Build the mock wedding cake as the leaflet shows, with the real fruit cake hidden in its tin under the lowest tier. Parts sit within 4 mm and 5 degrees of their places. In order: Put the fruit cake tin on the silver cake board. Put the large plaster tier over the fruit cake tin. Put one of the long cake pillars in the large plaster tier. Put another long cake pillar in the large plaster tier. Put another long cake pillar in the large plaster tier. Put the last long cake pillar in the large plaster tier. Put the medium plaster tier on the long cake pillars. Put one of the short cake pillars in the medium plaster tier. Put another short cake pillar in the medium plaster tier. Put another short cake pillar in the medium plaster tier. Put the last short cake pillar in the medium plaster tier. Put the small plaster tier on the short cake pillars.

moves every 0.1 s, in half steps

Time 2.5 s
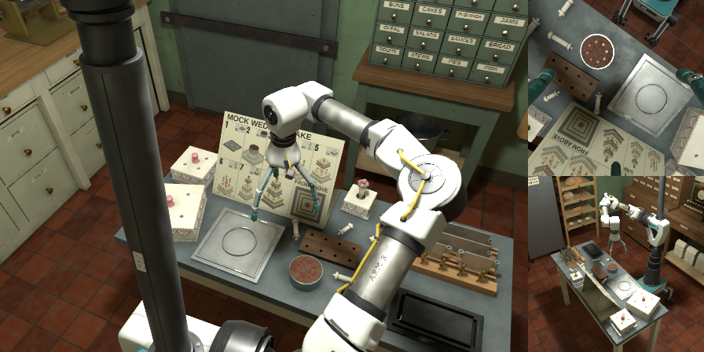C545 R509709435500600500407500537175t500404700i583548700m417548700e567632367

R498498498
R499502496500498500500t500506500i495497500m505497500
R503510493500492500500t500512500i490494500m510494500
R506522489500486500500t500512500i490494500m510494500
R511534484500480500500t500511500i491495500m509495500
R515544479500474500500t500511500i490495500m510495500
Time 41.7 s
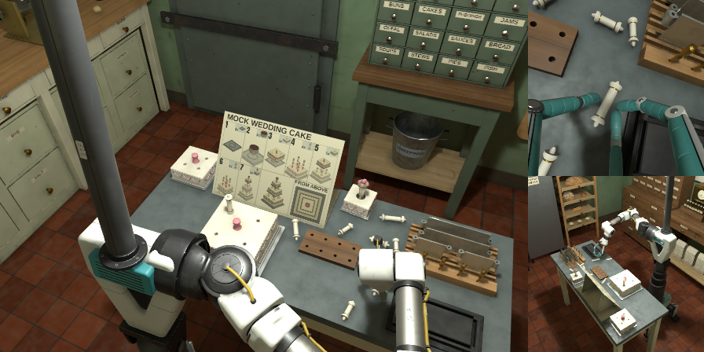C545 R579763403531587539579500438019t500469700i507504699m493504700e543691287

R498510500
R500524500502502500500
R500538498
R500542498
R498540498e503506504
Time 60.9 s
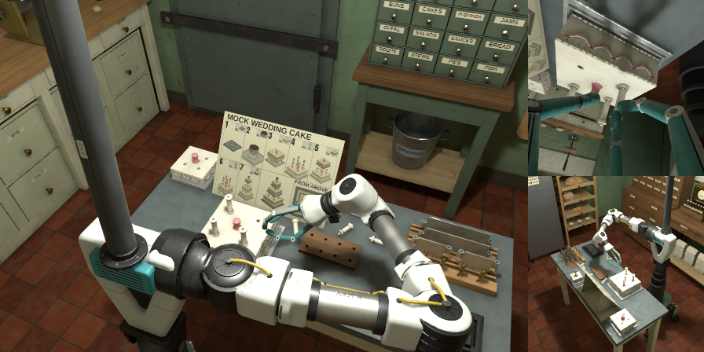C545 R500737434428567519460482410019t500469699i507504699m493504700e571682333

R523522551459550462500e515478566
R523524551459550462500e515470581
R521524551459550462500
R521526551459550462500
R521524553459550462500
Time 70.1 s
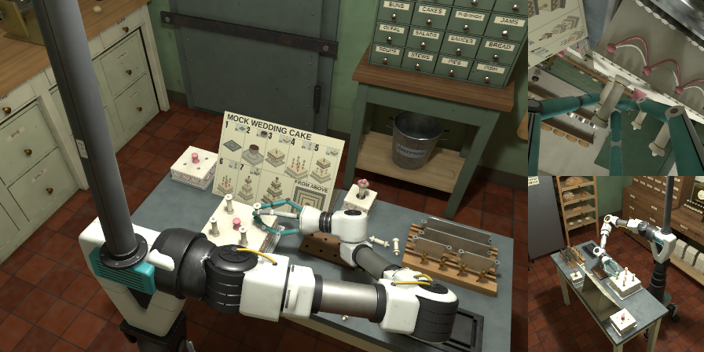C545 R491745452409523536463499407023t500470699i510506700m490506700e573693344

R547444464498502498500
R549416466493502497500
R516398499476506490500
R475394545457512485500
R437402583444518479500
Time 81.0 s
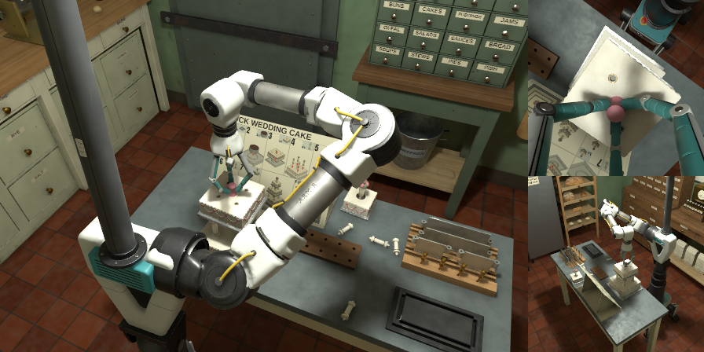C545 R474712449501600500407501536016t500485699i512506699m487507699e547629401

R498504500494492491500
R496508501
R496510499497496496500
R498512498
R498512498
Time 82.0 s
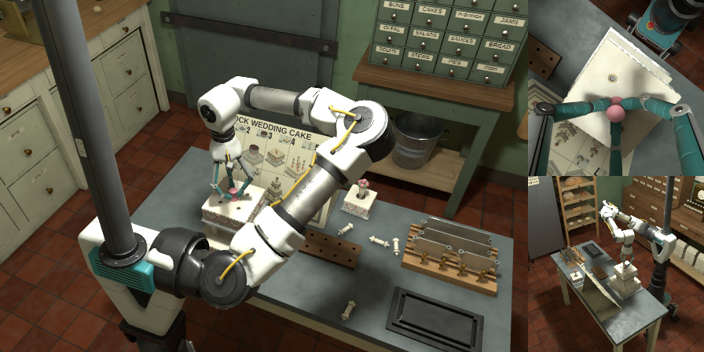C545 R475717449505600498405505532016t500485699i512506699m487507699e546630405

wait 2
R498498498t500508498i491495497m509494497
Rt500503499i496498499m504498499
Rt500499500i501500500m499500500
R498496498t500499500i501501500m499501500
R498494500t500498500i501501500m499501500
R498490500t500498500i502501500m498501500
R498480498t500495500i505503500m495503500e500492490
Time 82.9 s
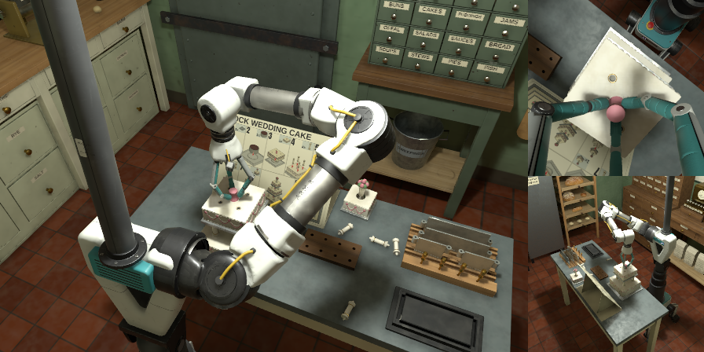C545 R475717449505600497405505532021t500482699i514507699m485508699e546630405

R496470499t500489501i512507500m489506500
R496464499i512508500m490506500
R500462498500498500500t500493500i507505500
R518448497498492498500
R544436497497484496500t500499500
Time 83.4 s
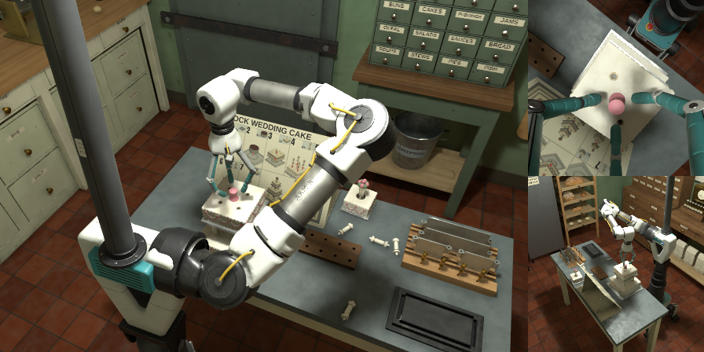C545 R475710449505600497405505531047t500471699i527515699m474515699e545627402

R585444496493468493500
R621470494490456489500
R645502494486448488500e562548443
R653526495486444488500e562556443
R651544493484444488500e556556446
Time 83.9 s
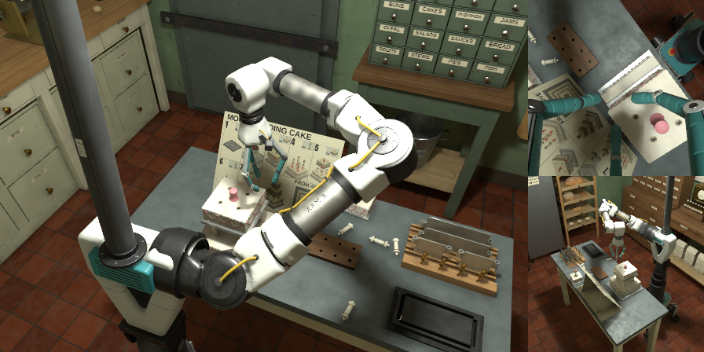C545 R499705448511599493401511502048t500470700i526515699m474515699e555633392

R645558492484446490500
R641570493482448491500
R639576493482448491500
R635582494482450491500
R633586494483450493500e530554463
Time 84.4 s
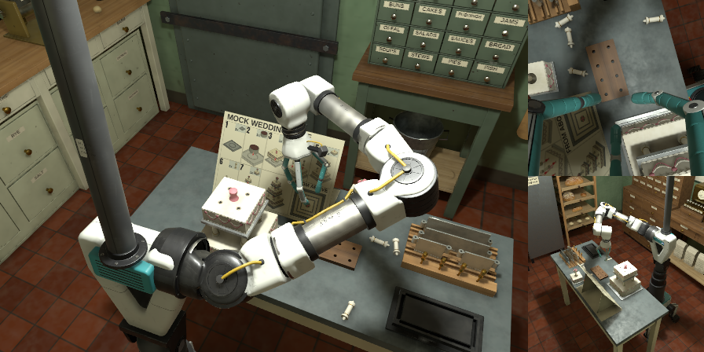C545 R530719447520597487408514464047t500470700i526515699m474515699e565646382

R629590495483452493500
R629594495483454493500
R627594493483454493500
R629594493481454495500
R629592493479454495500e513538484
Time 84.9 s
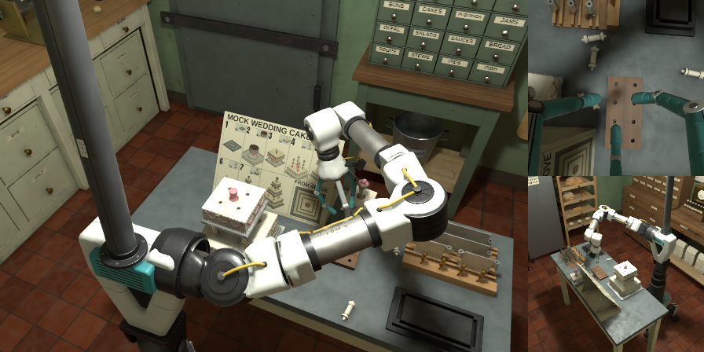C545 R557738445528594482425510435047t500470700i526515699m474515699e569656376

R629592495479454495500
R621594494481456495500
R607594494483462497500
R574588494487472496500e509552503
R542572497
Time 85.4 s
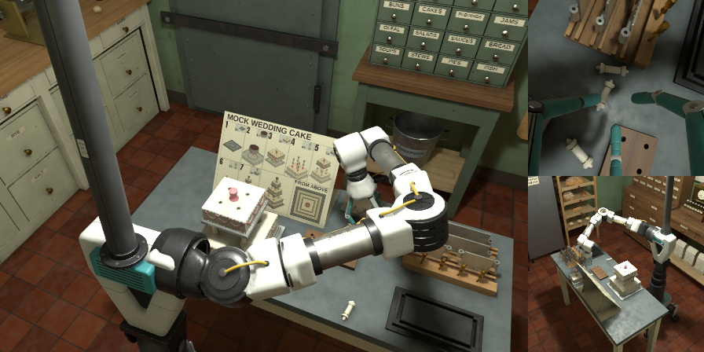C545 R581758444535591478446500416047t500470700i526515699m474515699e571664376

R516546497
hold
R498506498
hold
hold
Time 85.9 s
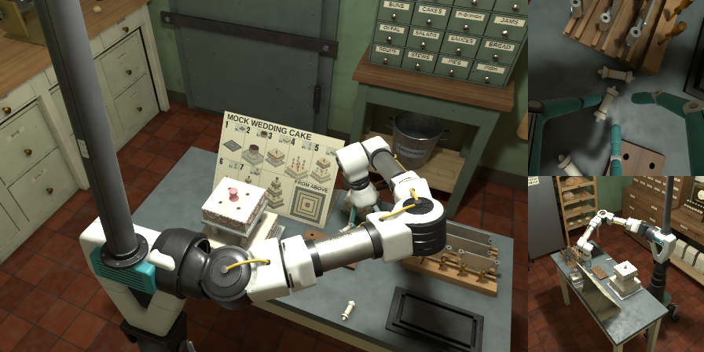C545 R584764444537591478449500414047t500470700i526515699m474515699e572667377

hold
Rt500499500i496498502m504498502
hold
Ri496497501m504498501
Ri493496500m506496500
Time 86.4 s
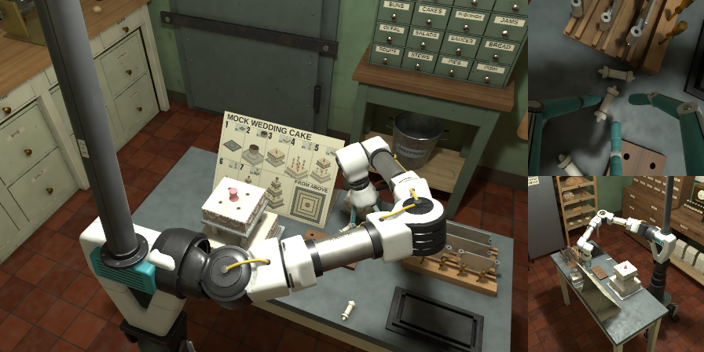C545 R584764444537591478449500414042t500469700i522513701m478513701e572667377

Ri493496500m507496500
Ri493496500m507496500
Ri493496499m507496499
Ri492496499m508496499
Ri493496499m507496499
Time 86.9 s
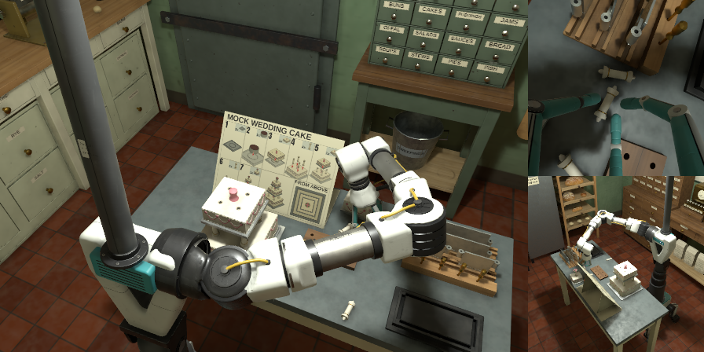C545 R584764444537591478449500414024t500469700i510506700m489506700e572667377

R498496498
hold
hold
R498508498
R500522500
R500536498500498500500
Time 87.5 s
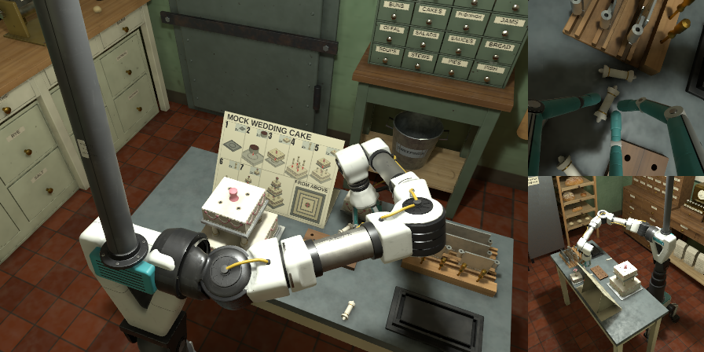C545 R584766444537591478449500414019t500469700i507504700m492504700e572668377

R500542498
R500538498
R498530498500500500500
R498518498
hold
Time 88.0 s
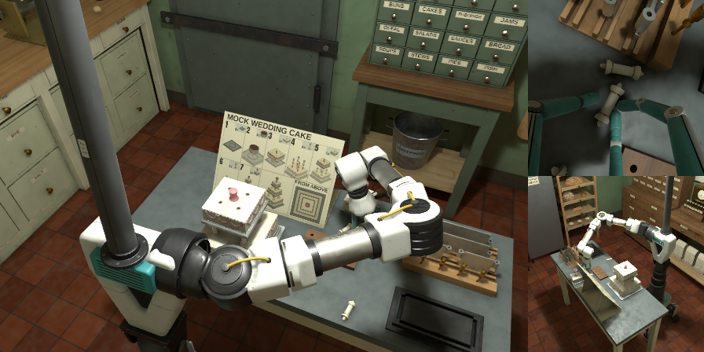C545 R584773444537591478449500414019t500469700i507504700m492504700e572671379

hold
hold
Rt500503500i497498500m503498500
Rt500505500i495497500m505497500
Rt500505500
Rt500505500
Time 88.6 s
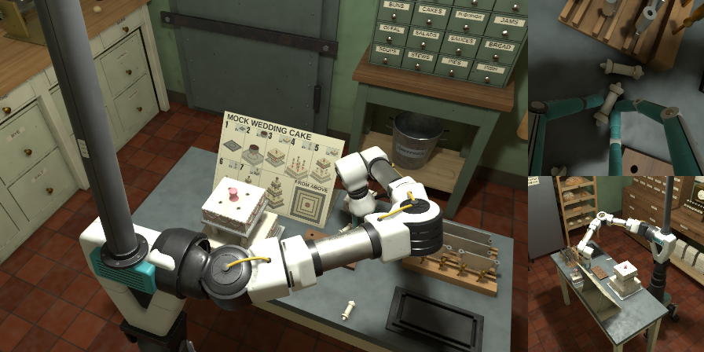C545 R584773444536591478449500414012t500474700i505502701m495502700e572671379

Rt500505500i497499499m503499499
Rt500505500
Rt500501500i496499499m504499499
Rt500506498i488494495m511494495
Rt500513496i481490491m519490491
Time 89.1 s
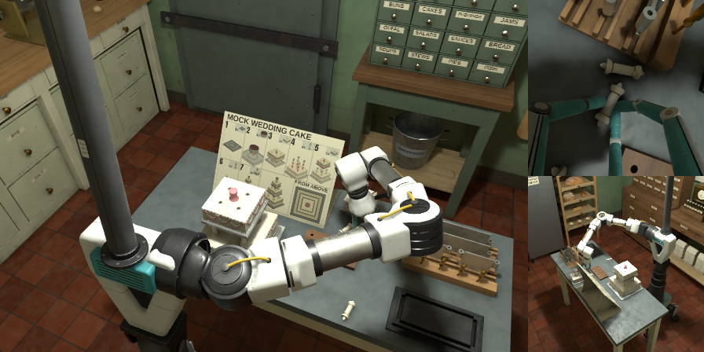C545 R584773444536591478449500414008t500478699i504502700m495501700e572671379

Rt500517494i476487488m524487488
hold
hold
R496474499
R492448499500500502500
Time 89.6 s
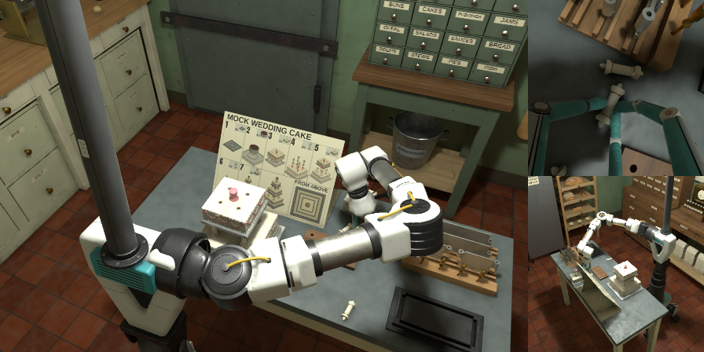C545 R584772444536591478449500414006t500480698i503502700m496501700e572671379

R476412500500498510500
R455388499497494519500
R429380498495490529500e500464476
R407380499494488537500
R394382497493488544500
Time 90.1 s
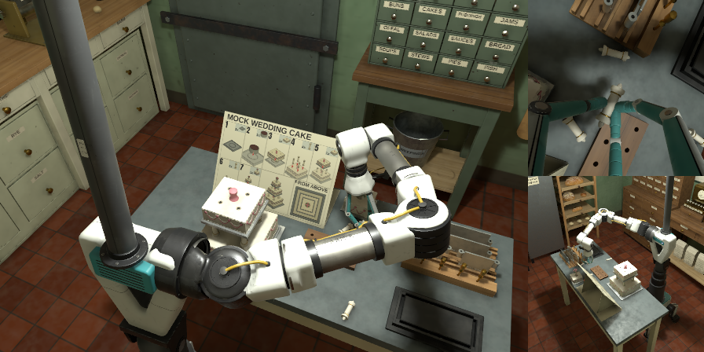C545 R572751444522595478455490411006t500480698i503502700m496501700e572665374

R388386498494486548500
R386388499496484549500
R384390499498484551500
R382392497500484551500e496486501
R382394497500486551500
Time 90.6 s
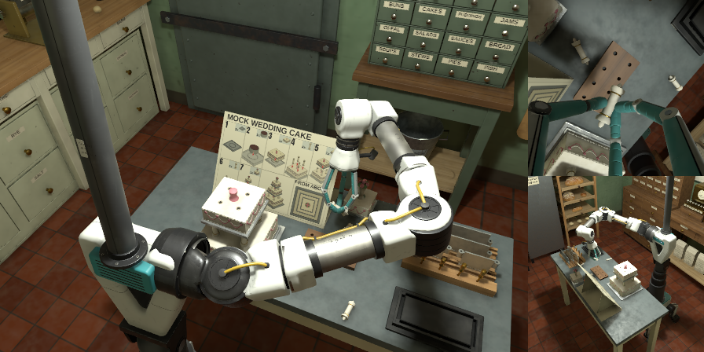C545 R546729444491597478471476407006t500480698i503502700m496501700e571661373

R380396498502486550500
R378398498503486552500
R374406497507484554500
R370414497509484555500e502506500
R366424498511486557500
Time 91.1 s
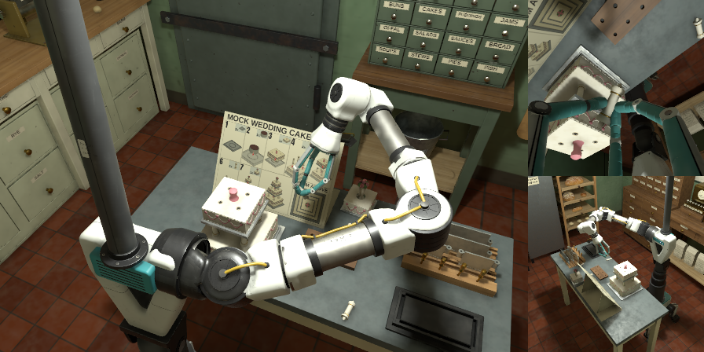C545 R519709444459589479491473404006t500480698i503502700m496501700e571660374

R362432497514486559500
R357444495514486561500
R355456496516488562500
R351480496521490563500e510546488
R349506497523492563500
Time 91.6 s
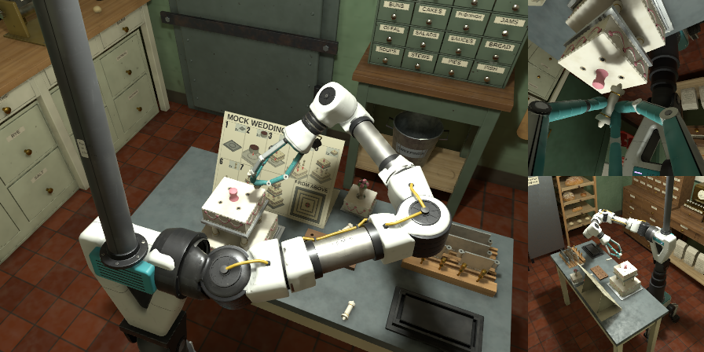C545 R488699444428567483509485402006t500480698i503502700m496501700e572665374

R357536495524494559500
R374558497521496551500
R410568497514498536500
R449564498
R478546500
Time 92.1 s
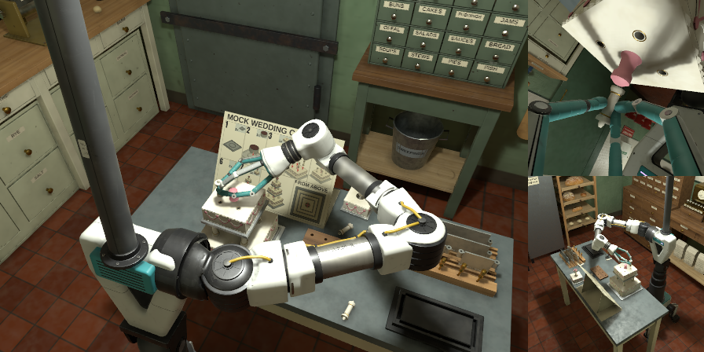C545 R467709444413547487515499401006t500480698i503502700m496501700e573677375

R492526499
R496510499502500502500
hold
hold
R498498498
R498500498
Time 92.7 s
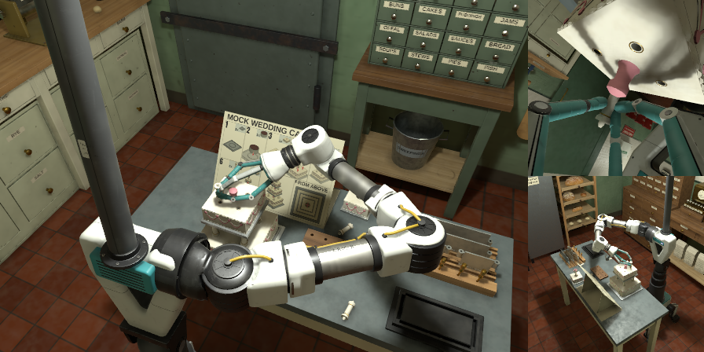C545 R467711444412546487515500401006t500480698i503502700m496501700e573679375

R496504499498502498500
R496510499
R496512499
R496514499498500500500
R496514499
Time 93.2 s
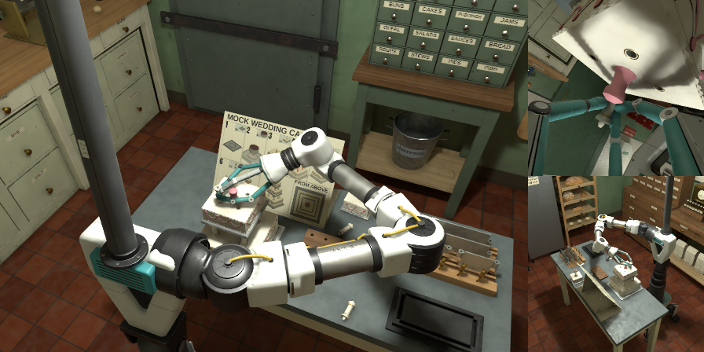C545 R467713444412546487514499401006t500480698i503502700m496501700e573679375

R498514498
R498512498
R498510498
hold
hold
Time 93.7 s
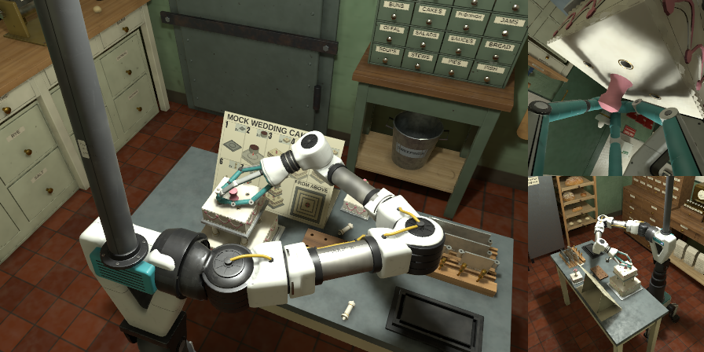C545 R467715444412545487514499401006t500480698i503502700m496501700e573681375

hold
Rt500493500i504503499m497503499
Rt500494500
Rt500494500
Rt500492500
Rt500495501
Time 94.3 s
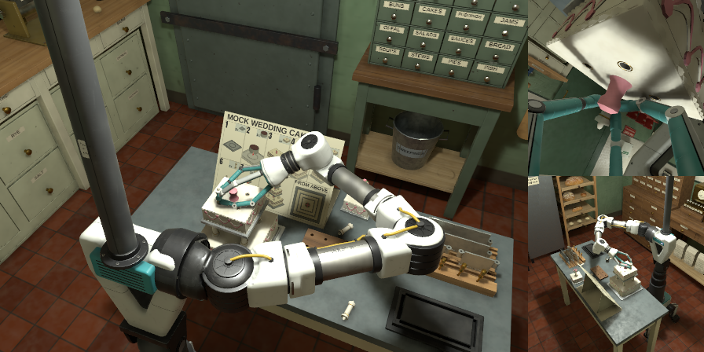C545 R467716444412545487514499401017t500472698i507504699m493504699e573681375

hold
hold
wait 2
R513484492e503490479
R532466485
R553432475498500498500
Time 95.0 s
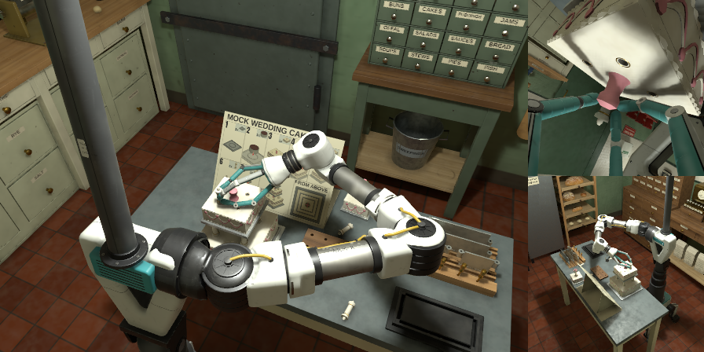C545 R469714443412546487514499401019t500469699i507504699m493504699e573679373

R566414469493502495500
R575432463478510487500
R578468455460518478500
R577510451445524473500
R573536451438526468500
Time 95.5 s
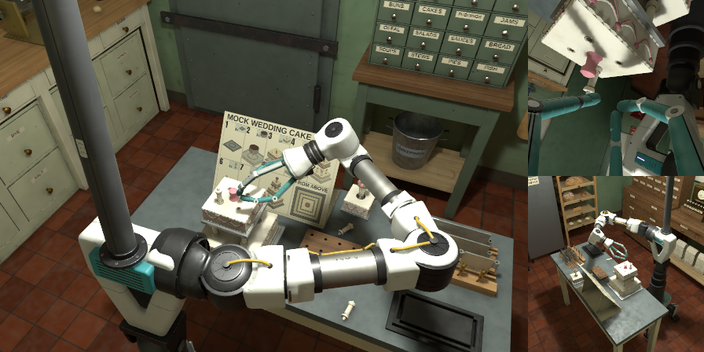C545 R484704435415551486504480402019t500469699i507504699m493504699e574675361

R571548452436528466500
R567552452437530464500e500494464
R567552450441534463500
R567552452443536461500
R569552452445536461500
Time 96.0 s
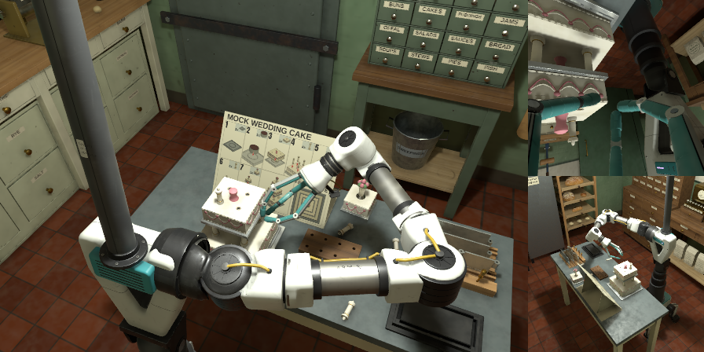C545 R499716425425563479475443422019t500469699i507505699m493504699e574675353

R569552452445536461500
R567552452445538461500
R567552452447538460500
R567552452450542458500
R567552452452542457500
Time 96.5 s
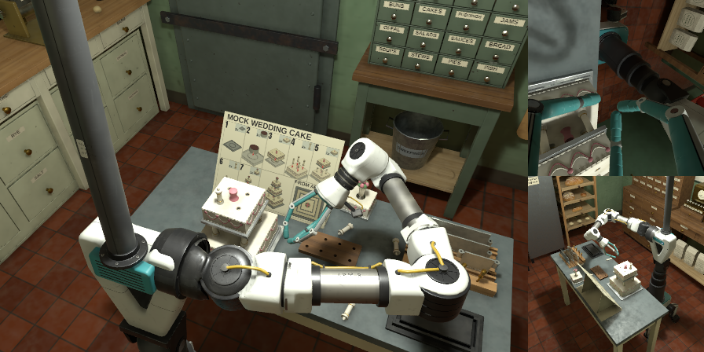C545 R515728415436572472440431459019t500469699i507504699m493504699e574676347

R567552450456544455500
R567552452456544455500
R567554452458546454500
R567554452458546454500
R567554452462548452500
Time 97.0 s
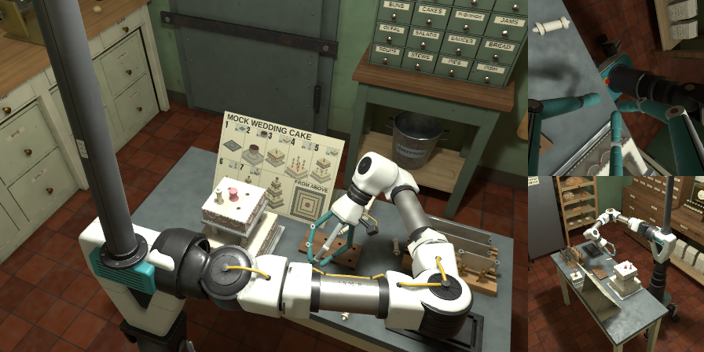C545 R530740405450580466415448502019t500469699i507505699m493504699e573678340

R567554452464548451500
R567552450467550451500
R565554451469550450500
R563560453472550452500
R558568458474544456500
